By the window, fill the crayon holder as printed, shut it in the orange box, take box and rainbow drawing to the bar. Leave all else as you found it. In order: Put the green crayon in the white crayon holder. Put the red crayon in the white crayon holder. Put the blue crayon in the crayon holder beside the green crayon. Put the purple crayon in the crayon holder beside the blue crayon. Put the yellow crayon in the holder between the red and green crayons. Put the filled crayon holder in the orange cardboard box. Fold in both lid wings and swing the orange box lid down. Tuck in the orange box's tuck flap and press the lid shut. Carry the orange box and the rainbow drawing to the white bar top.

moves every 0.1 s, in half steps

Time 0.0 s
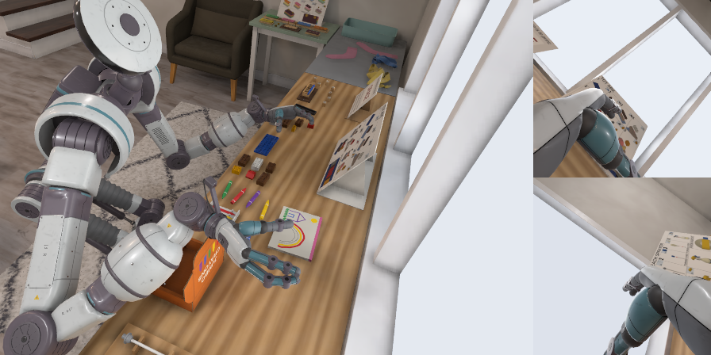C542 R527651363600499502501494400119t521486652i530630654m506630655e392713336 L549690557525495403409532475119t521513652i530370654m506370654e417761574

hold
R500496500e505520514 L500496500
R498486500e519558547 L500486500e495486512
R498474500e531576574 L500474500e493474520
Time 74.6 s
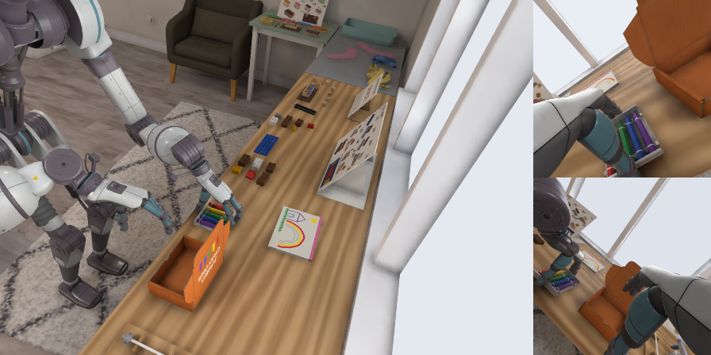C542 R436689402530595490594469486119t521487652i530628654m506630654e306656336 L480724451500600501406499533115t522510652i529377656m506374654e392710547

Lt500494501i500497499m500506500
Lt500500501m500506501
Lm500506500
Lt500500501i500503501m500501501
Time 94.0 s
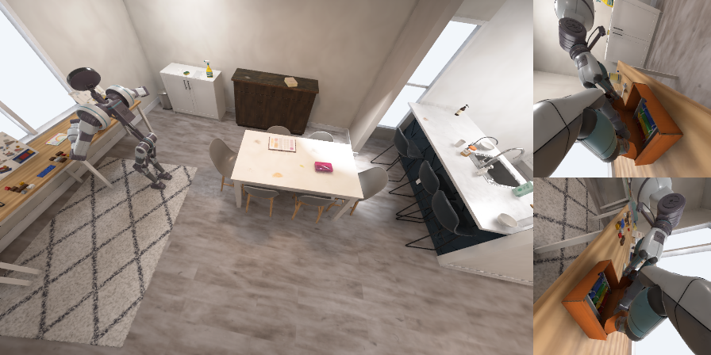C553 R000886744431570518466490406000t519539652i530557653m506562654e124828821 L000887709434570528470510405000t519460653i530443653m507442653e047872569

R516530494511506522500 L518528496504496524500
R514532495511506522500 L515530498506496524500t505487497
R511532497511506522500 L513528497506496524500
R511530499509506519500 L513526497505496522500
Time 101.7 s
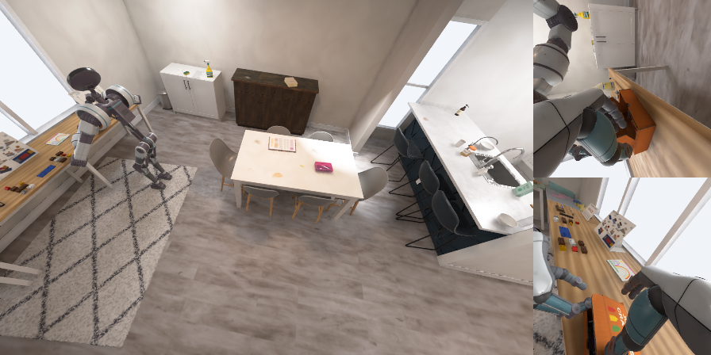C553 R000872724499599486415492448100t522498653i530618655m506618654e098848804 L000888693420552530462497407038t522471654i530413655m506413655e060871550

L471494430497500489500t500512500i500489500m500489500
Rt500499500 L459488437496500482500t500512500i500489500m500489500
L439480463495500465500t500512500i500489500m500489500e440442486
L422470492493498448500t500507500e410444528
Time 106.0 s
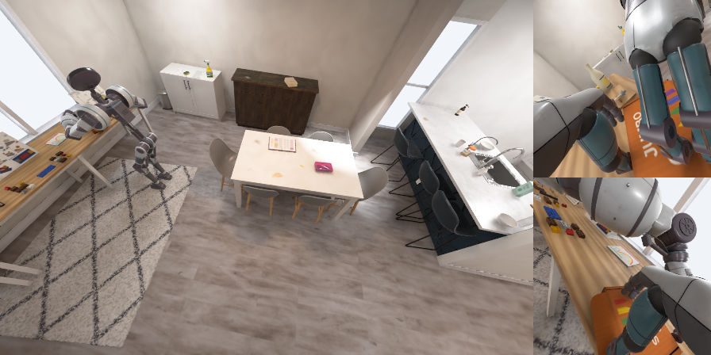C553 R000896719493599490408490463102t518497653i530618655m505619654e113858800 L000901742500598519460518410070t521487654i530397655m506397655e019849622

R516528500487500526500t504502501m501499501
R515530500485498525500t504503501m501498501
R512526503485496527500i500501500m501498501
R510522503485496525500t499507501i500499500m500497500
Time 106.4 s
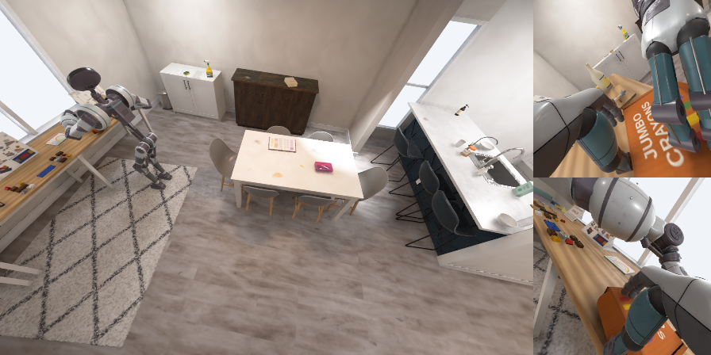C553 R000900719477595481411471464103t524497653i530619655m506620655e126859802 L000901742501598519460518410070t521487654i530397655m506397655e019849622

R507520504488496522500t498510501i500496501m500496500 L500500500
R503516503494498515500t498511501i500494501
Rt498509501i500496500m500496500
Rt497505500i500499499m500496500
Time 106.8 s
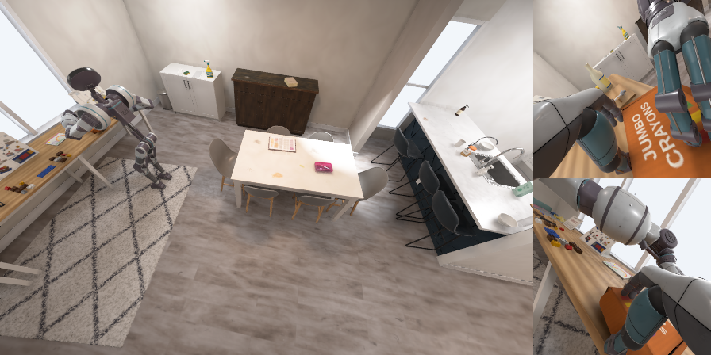C553 R000901719467591476415461464095t524502654i530614655m506620654e133860802 L000901742501598519460518410070t520487654i529397655m506397655e019849622

Rt497502500i500501499m500497500
Rt497501500i500502500 Lt502500499i501500499
Rt497500500i500502500m500498500
Rt497500500i500502500
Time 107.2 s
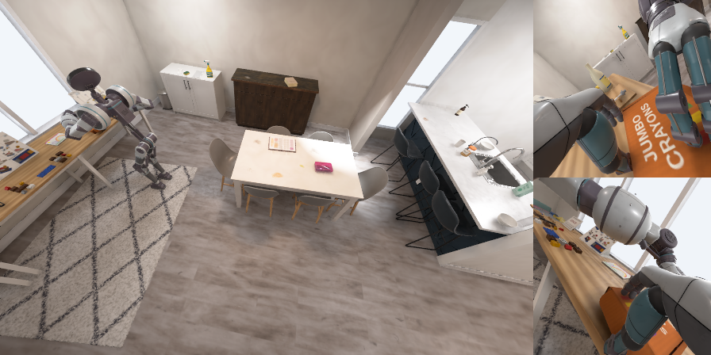C553 R000902719467591476415460465097t525500654i530616655m506619654e133860802 L000901742501598519460518410069t521487653i530397654m506397655e019849622

Rt497500500i500502500m500499500 Lt502501500
Rt497500500
hold
Rt497500500 Lt501501501
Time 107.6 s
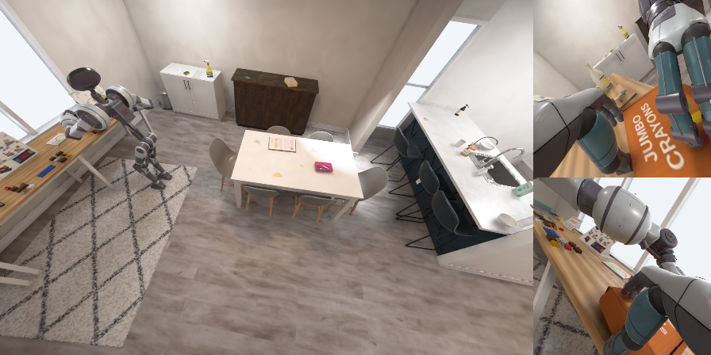C553 R000902719467591476415460465100t524499654i530618655m506620654e133860802 L000901742501598519460518410070t521487653i530397654m506397655e019849622

Rt497501500
Rt497502500i500499500
Rt497504500m500498500
R498500501498498501500 Lt502500500
R495496503495498503500t497503500
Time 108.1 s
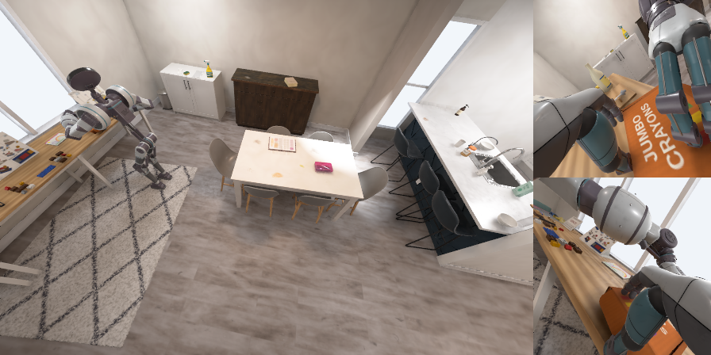C553 R000902719467591476416460465099t524499653i530618655m506619654e133860802 L000901742501598519460518410071t521488654i530397654m506397655e019849622

R494490507492496506500t497502500 Li501499501
R491486510492496506500t497499500i500501500m500500501
R491484512492498506500t496500500
R489484510493498504500t494501500 Li501500500
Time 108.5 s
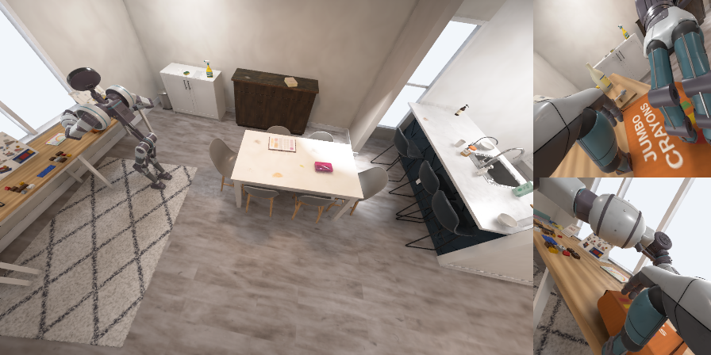C553 R000900720464588470417455466103t526495653i530618655m506618655e133857804 L000901742500598519461518410071t521488653i530396655m506397655e019849622

R490484508t492504501
R489482510496498499500t491505501
R489482510497498497500t491507501
R487482509499498496500t491508500
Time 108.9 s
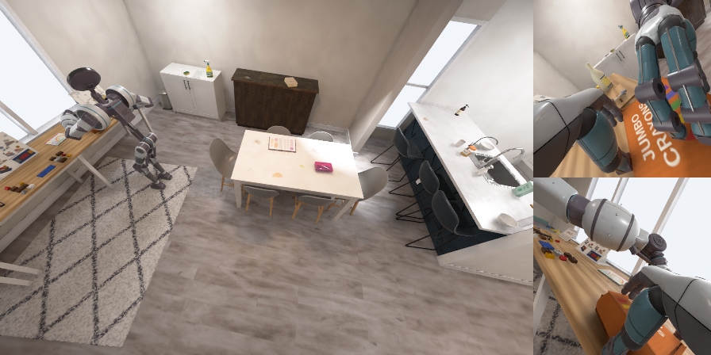C553 R000896721465587467417454468104t524494653i530618655m506618655e132854806 L000901743500598519461518410070t521488653i529396655m506397655e019849622

R486484507502498494500t491508500
R484484506505498491500
R484486506507498489500t493505500
R482486504512500487500
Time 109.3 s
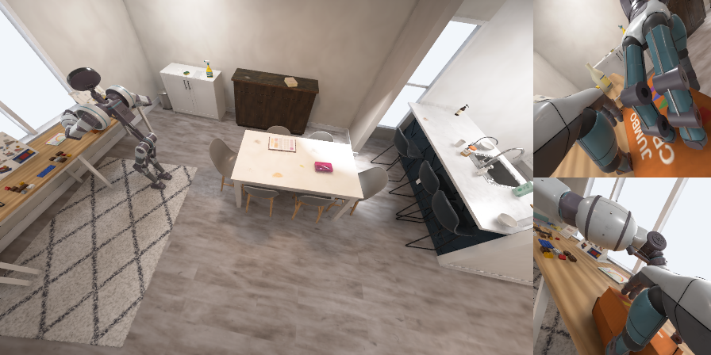C553 R000894722471590468414461467099t520499653i530619655m506618655e127852807 L000901743500598519461518410071t522488653i529396655m506397655e019849622

R481488503515502483500t496503500 Lt501500499i502501499
R479490503517502484500
R478494505516500486500t497502500
R480498507513500489500t497502500i500498500
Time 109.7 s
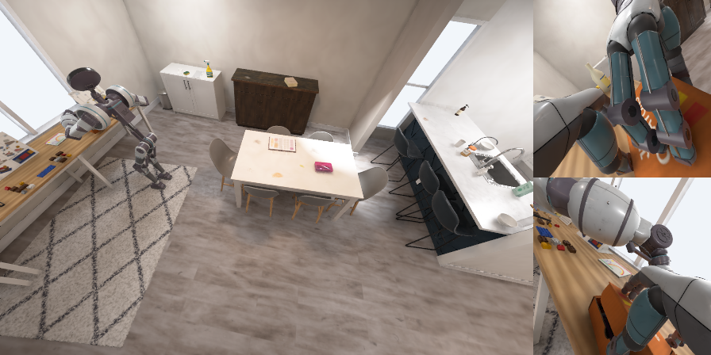C553 R000892722480595477410472466100t519499653i530620655m506618655e118853806 L000901743500598519461518410070t522487653i530397654m506397655e019849622

R482502506511498490500t497502500
R488502505508498494500t498502500i500496500 Lt500500501
R495502505i500496500 Li501501501
Ri499496500 Lt500500501
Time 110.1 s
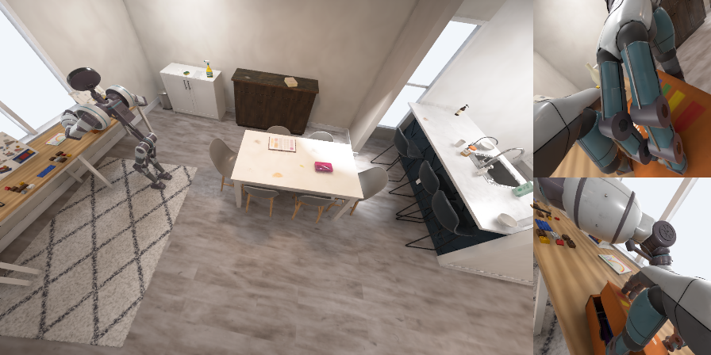C553 R000892723484597482409478464101t520498653i530620654m506618655e114853805 L000901742501598519461518410070t522487653i531397654m506397655e019849622

Rt498503500i499495501 Li500501501
R497504503505500495500
R496510501511500489500 Li500501500
R494516498517500484500t498501500i499496501m500502499
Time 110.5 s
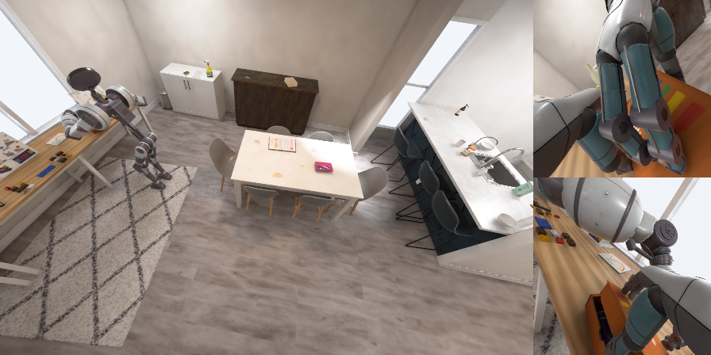C553 R000893723486598484409481464101t521498653i530620654m506618655e112853804 L000901742500598519461518410070t522488654i530397655m506397655e019849622

R497518497515500481500t498497501i499500502m500505500
R502516501511500482500t498494500i499501502m500508500
R505514503508498486500t497491498i500505501m500510500 Lt500499500
R505508505505498489500t498492497i500505499
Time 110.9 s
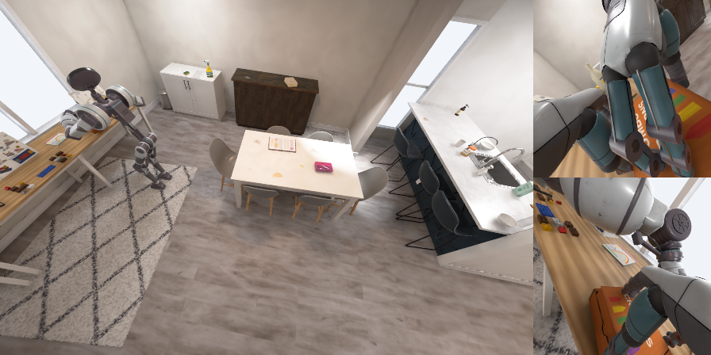C553 R000895722495599491407492463113t521490653i529622656m505626655e107853803 L000901742500598519461518410070t521488654i530397655m506397655e019849622

R507508506505498491500t498493497i500509497m500505499
R507508504507500489500t501498500i500508497m500502500
R506512500510500486500
R505512497511500482500t502502501i500501500m500498501
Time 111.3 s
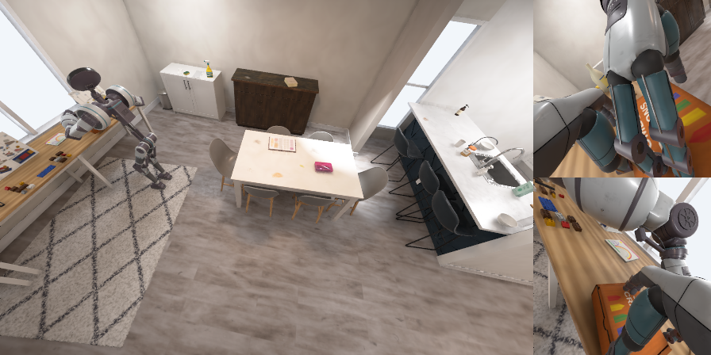C553 R000896723500600494407498463119t520484651i530631653m506633654e105853803 L000901742501598519460518410070t521487653i530397655m506397655e019849622

Rm500496501 Lt500500499i500501499
Ri500498501
Rm501494502
Rm501493502 Lt500501500
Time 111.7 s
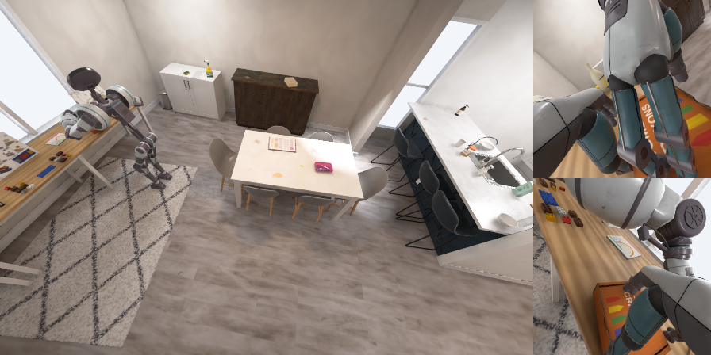C553 R000896723504600498407503463119t521486652i530630653m505635653e102853802 L000901742501598519460518410069t521487653i530397654m506397655e019849622

Rm501492502
Rm501491502 Li500499501
R502510501m501490502
hold
Rm501489502
R504510501502498492500 Lt501500501
Rm501488502
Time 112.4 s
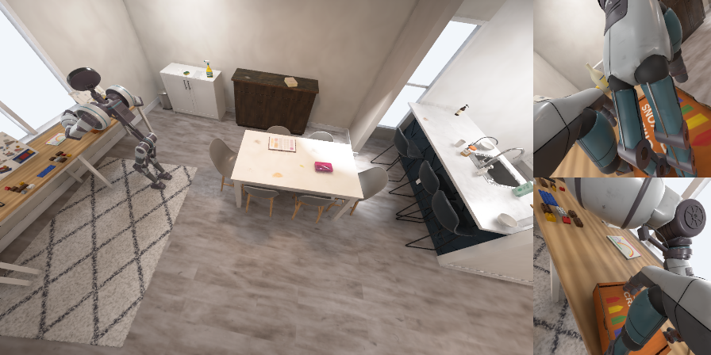C553 R000896723504600498407503463119t521486652i530630653m505633654e102853802 L000901742501598519460518410070t521487653i530397655m506397655e019849622

Rm501488503
hold
hold
hold
Rm501489502
hold
hold
hold
Rm501490502 Lt501499499i501500499
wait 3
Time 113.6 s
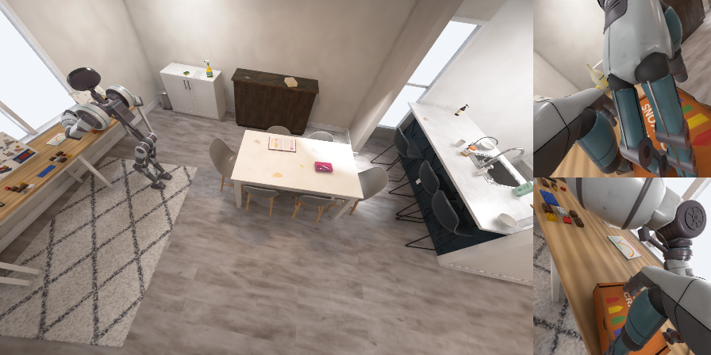C553 R000896723504600498407503462119t521486652i530630653m506629655e102853802 L000901742501598519460518410069t522487653i530397654m506397655e019849622

Rm501492501 Lt500501500
hold
L493492502t500503501i500498501m500497500
L481474507t500507501i500494501m500494500e485476510
L466460497500490500500t500510501i499490501m500491500
Rm500493501 L452460464500470500500t500510500i499490500m500490500
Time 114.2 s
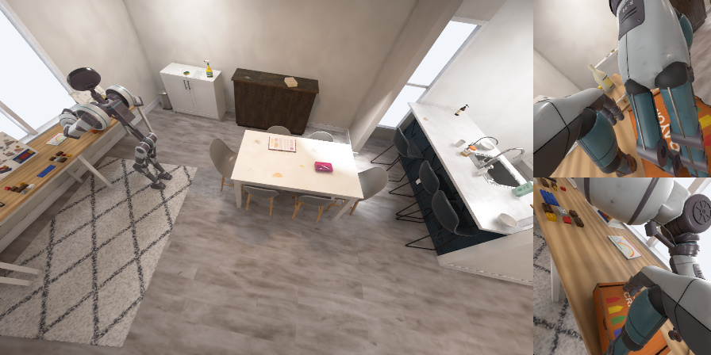C553 R000896723504600498407503462119t521486652i530630653m507629654e102853802 L000896743500598519462518409082t521493654i530391655m506392655e017845623

R504504501 L444470429501452502500t500510500i500490500m500489500
R502488501502502494500m499494502 L438474407501440502500t500510500i500490500m500489500
R499474502501510498500 L437474401503436503500t500511499i500491500m500489500
R497470505497524505500m500503500 L437474401503436503500t500511498i500491499m500489500
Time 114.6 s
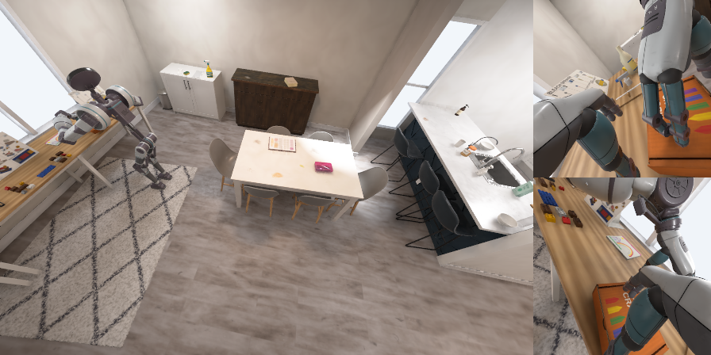C553 R000893723505600498406504465119t521486652i530630653m506623656e102852802 L000890725491598518501518402109t521506654i530377655m506378655e017848600

R496480507495536511500m500506498 L439480403503436503500i500493498
R496490507494540513500m500506498 L436486404501434502500
R495494505494540515500m500504499 L435494404501434504500
R495496505496540515500e524532480 L431506403501434504500i500499500e525518453
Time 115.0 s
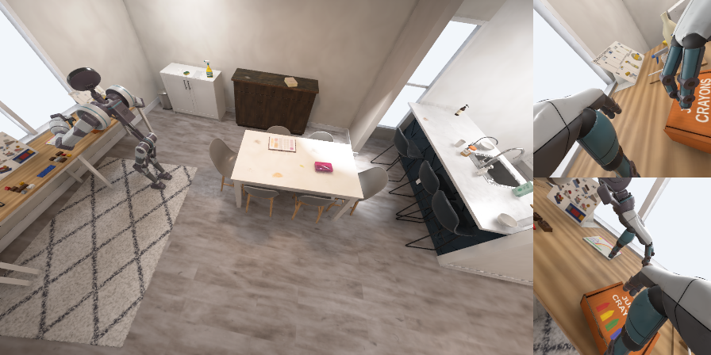C553 R000890724496600494401496488119t522486652i530630653m506629654e107857800 L000887708483598514540519410119t521513652i530371653m506371655e021850583

R495498505496542515500 L430514405501434504500
R493496504495542517500 L427522408501434504500
R495498505495542517500 L429530411499436504500
R495498505496542515500 L427534410499436504500
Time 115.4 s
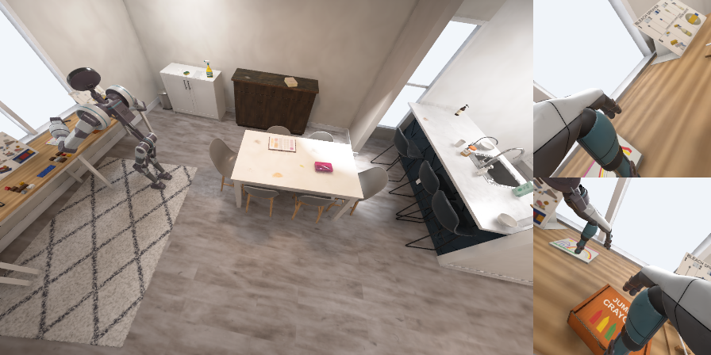C553 R000889725483598493403485518119t522486652i530630653m506630654e111866793 L000889687477597506576522439119t521514652i530370653m506370655e027856580

R495496505496538515500 L428534413499438504500e514526526
R495498503496534514500e504538460 L433534418499440504500e506518531
R496500501497526510500 L444528431497450503500
R498500499 L459522452498462501500
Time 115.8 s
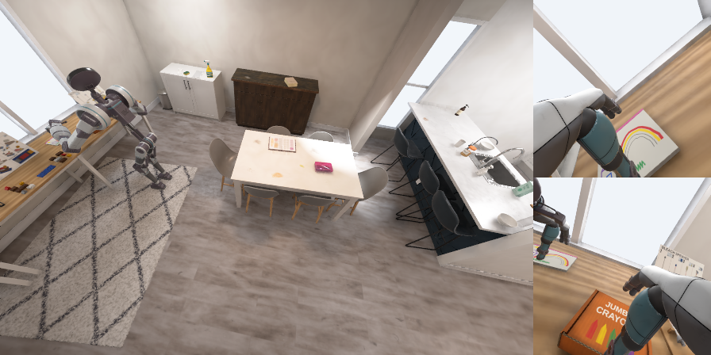C553 R000888726472596495413477543119t522486652i530630653m506630654e113874785 L000895669475597496594524477119t521514652i530370653m506370655e028860585

L473516470498476501500
R500500500502500501500 L489508489
L499504498
R500500500
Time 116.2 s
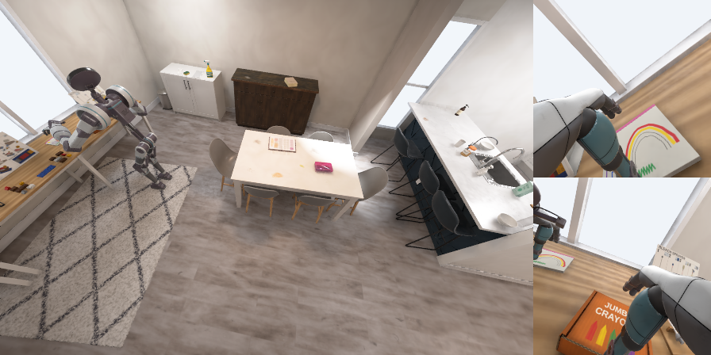C553 R000889726471596496414476546119t522486652i530630653m506630654e112874784 L000897663475596492596524490119t521514652i530370653m506370655e028860588

hold
hold
hold
L500504500
hold
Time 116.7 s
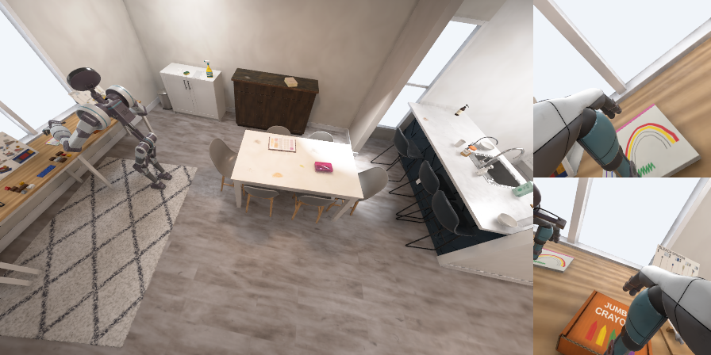C553 R000889726471596496414476546119t522486652i530630653m506630654e113874784 L000898663475596492596524490119t521514652i530370653m506370655e028861588

hold
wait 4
Lt500504499i500495498m500497499
Lt500514493i500485492m500489493
Lt500523487i500477485m500479486
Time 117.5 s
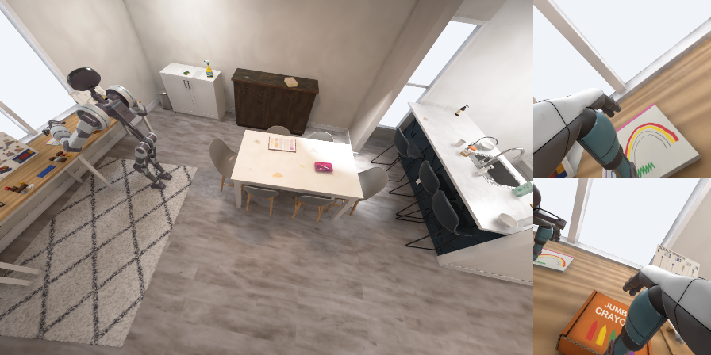C553 R000889726471596496414476546119t522486652i530630653m506630654e113874784 L000898663475596492596524490119t521523648i530362649m506364651e028861588

Lt501524483i500477483m500477483
Lt501517486i500483484m500480484
Lt500510490i500491490m500489490
Lt498504495m500494494
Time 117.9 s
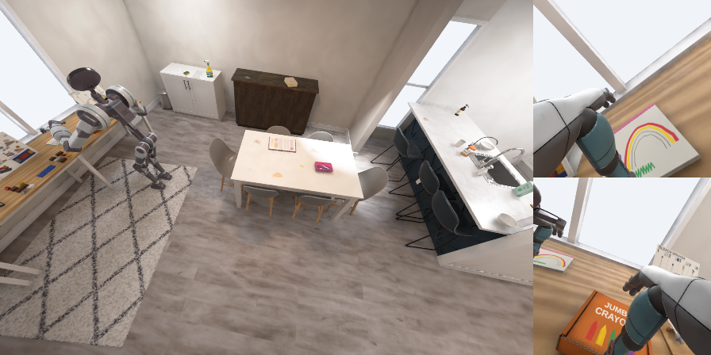C553 R000889726471596496414476546119t522486652i530630653m506630654e113874784 L000898663475596492596524490119t522544632i530341632m505341633e028861588

Lt499502497
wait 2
Ri500501500
Rt500494498i500507497m500504498
Rt499484493i500517491m500513493
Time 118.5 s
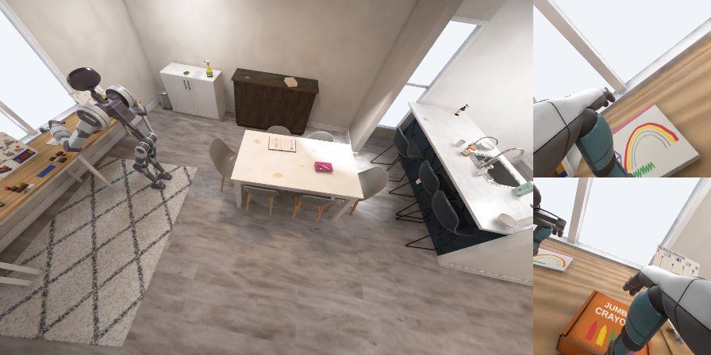C553 R000889726471596496414476546119t521485651i530631653m506631654e113874784 L000898663475596492596524490119t521545630i530340631m505340632e028861588

Rt499476485i500523484m500517488
Rt502476482i500524482m500525481
Rt500484485i500516484m500516486
Rt500493492i500509489m500511490
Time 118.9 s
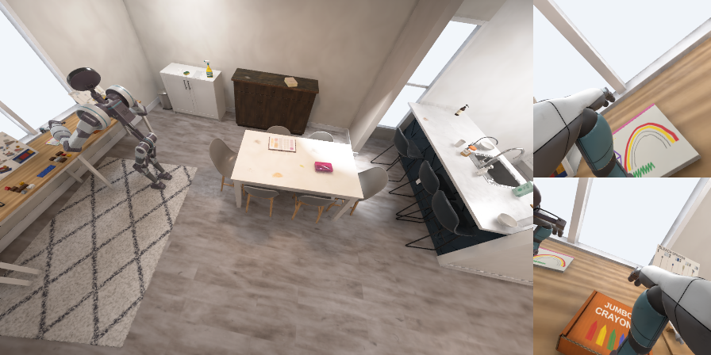C553 R000889726471596496414476546119t522458634i529656636m506655636e113874784 L000898663475596492596524490119t521545630i530340631m505340632e028861588

Rt499497496m500505495
hold
R498506501499500496500t500502501i500497504m500497503 L498506501499498496500t500497502i500503503m500503503
R489522501493498486500t500505504i500495505m500495505 L493524504498498485500t500494504i500505505m500505505
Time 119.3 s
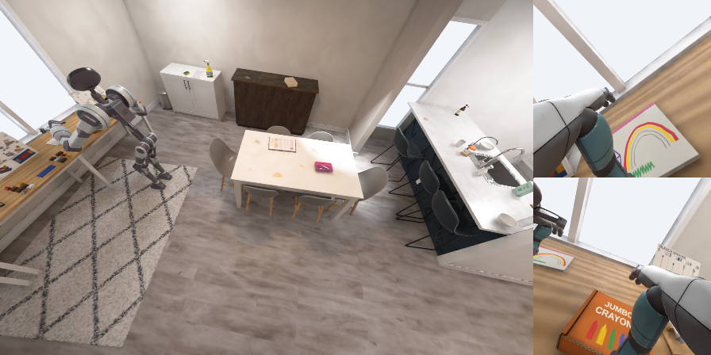C553 R000889726473596496414478546119t521456631i529658632m506658634e112874784 L000899663477597491597522491119t521544631i530342632m505341633e028860589

R482538504487498478500i500495505m500495505 L488538507498500477500i500505505m500505505
R480546507486498476500t500505504i500494505m500495505 L486546507497500474500t500495504i500504504m500505504
R484546506489498478500t500504505 L489542503497500479500t500499501i500502501m500501500
R491538502493498486500t500502501i500499501m500499500 L495532503500500485500t500501499m500501500
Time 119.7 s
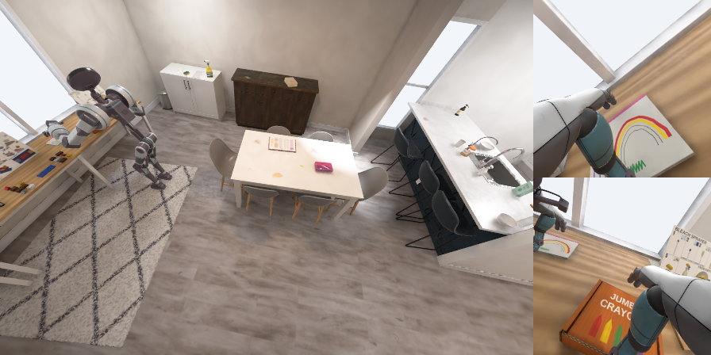C553 R000899727489598487411496545119t521463637i529652638m506652639e107874782 L000908664494599490599505490119t521539635i530347636m505346637e023856597

R498532499496500493500t500500499i501500500m500499500e498500499 L498524499500500492500t500499502i500501501m500501501
R500530500497500495500t500501501i501500500 L500518500499500496500t500497502i500503502
R499528502t500504502i500497502m500498501 L500516500t500499500i500499500m500499500
R500518500499500498500t500508505i500494503m500497502 Lt500500501i500499500m501500500
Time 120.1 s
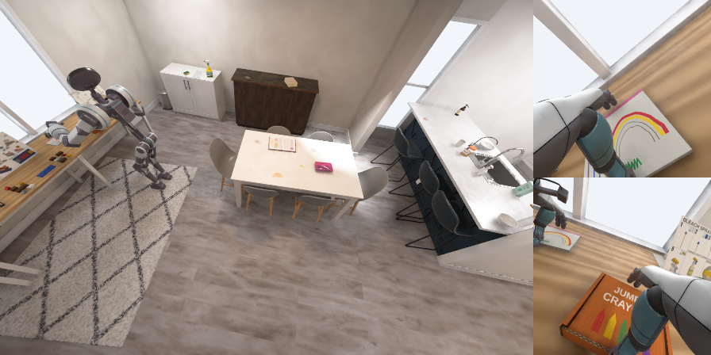C553 R000905727492599485411500545119t521464637i530651639m506651639e107874782 L000912664497599489600502490119t521537635i530347637m505346638e022855600

Rt500499499i499500500m500501500 Li500499500
Rt500498500i500501499 Lm500501501
R500498500t500499500i500500501m500501500 Lt500499502i500503502m500502502
Rt500499501i500500501m500498502 Lt500495504i500506505m500505504
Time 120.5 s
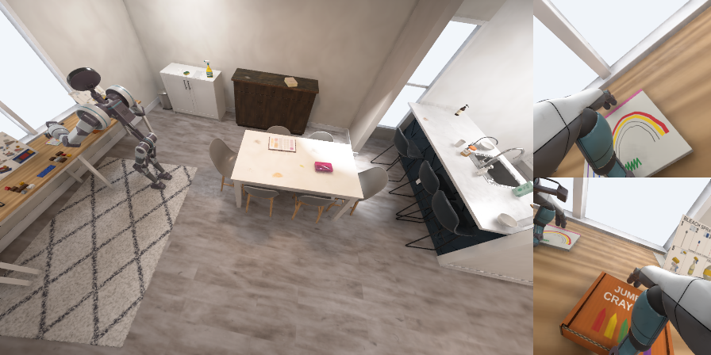C553 R000905727493599485411500545119t522465638i530650639m506652640e107875782 L000912664497599489599502490119t521537638i530348638m506347639e022855600

Rt500503503i500497503m500495504 L500502500m500505505
Ri500496504m500495504 Lt500496503i500505504m500505504
Rt500503502i500495504m500495504 Li500506504m500505504
Rt500502501i500495504m500495504 Lt500498501i500506504m500505504
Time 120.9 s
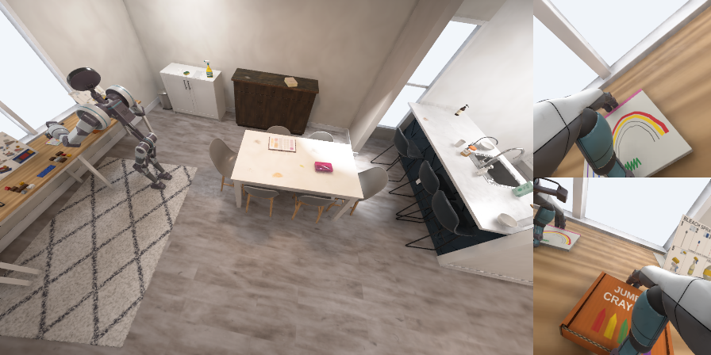C553 R000905727492599485411500545119t522468641i530646643m506647644e107875782 L000912664497599489599502490119t521533641i530354643m506353644e022856600

Rt500502501i500494504m500495504 Lt500498501i500505504m500505504
Rt500502501i500494504m500495504 Lt500497501i500504503m500505504
Rt500503502i500494504m500495504 Lt500496502i500505503m500506503
Rt500504502i500495503m500495503 Lt500495503i500506504m500507504
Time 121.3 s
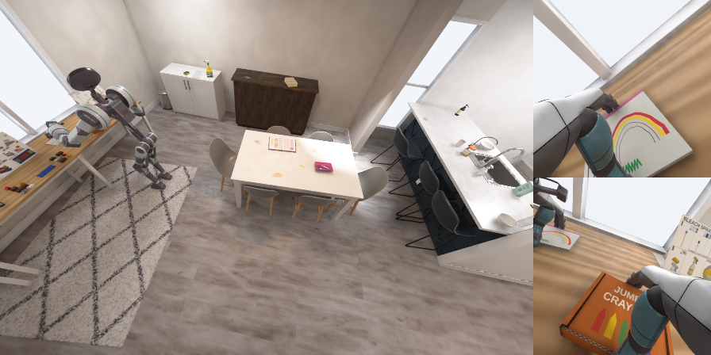C553 R000905727492599485411500545119t522472643i530640648m506640649e107875782 L000911664496599489599503490119t521529642i530359647m506357648e022855600

Rt500504503i501500500m500494503 Li500501501m500507504
Rt500505503i500501499m500494503 Lt500500499m500507504
Ri500501499m500495503 Lm500508504
Rt500504502m500500499 Li500501500m500509504
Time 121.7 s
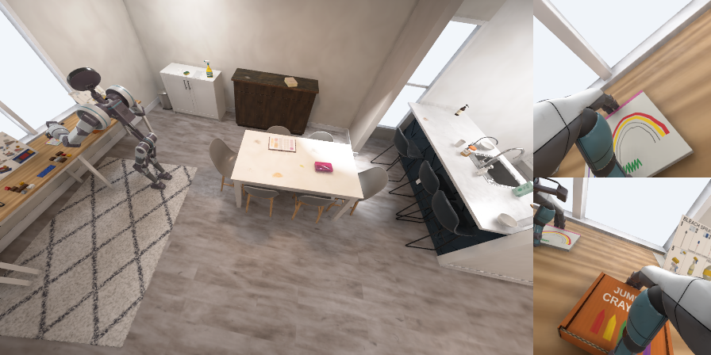C553 R000905727492599485411500545119t521476646i530640648m506635652e107875782 L000911664495599489599504490119t521529642i530359648m506359651e023856600

Rt500503501i500497502m500498500 Lm500510504
Rt500509503i500493503m500495501 Lt500501500m500511504
Rt500515504i500489504m500492502 Lm500511503
Rt500515504 Lt500500501i500502501m500507501
Rt500516505i500490504m500491502 Lt500493503i500506502m500508501
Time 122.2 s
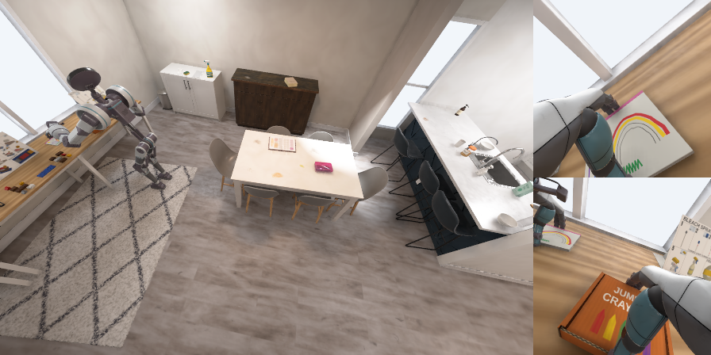C553 R000905727492599485411500545119t521478647i530636649m506635652e107875782 L000911665494599489599505490119t521530642i530360648m505360652e023856599

Lt500487505i500510503m501510501
Rt500515504 Lt500484505i500512504m501513502
Lt500487505i500513505
Lt499488504m500514503
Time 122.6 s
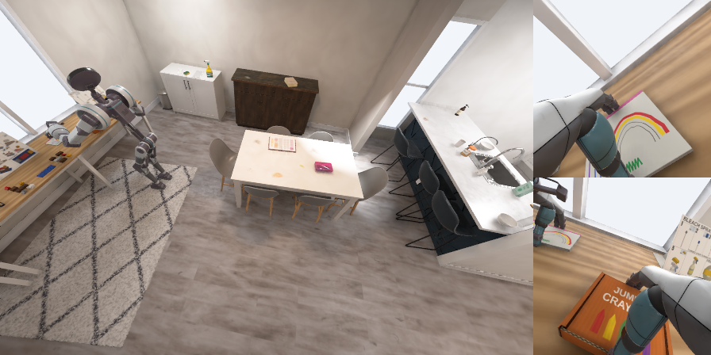C553 R000905727493599485411500545119t522479648i530637649m506635652e107875782 L000911664495599489599504490119t522525645i530360648m506360651e023856600

hold
hold
R498494499 L501502498
R498486499 L501494498
